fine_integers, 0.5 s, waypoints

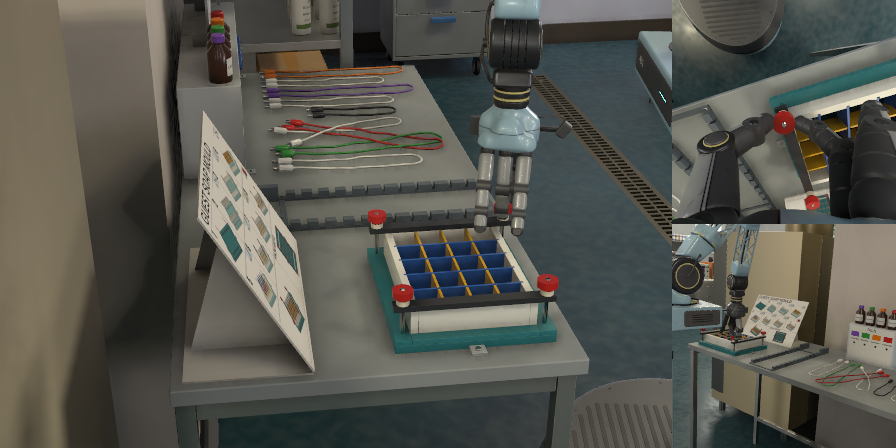R 436 219 985, 1 6 -100, 14 99 6, 24, tips 0 -25 176, 30 107 171, 0 23 178, -30 102 173. Base. Camera 571 1829 1736, 9 -89 -44, -100 -9 -2
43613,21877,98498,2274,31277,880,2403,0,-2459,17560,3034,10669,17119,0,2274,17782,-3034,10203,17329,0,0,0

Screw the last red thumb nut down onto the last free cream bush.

43694,21869,98542,17091,26073,730,950,0,-100,16555,3034,10899,16949,0,-1330,16095,-3034,9807,17534,10,5,-5
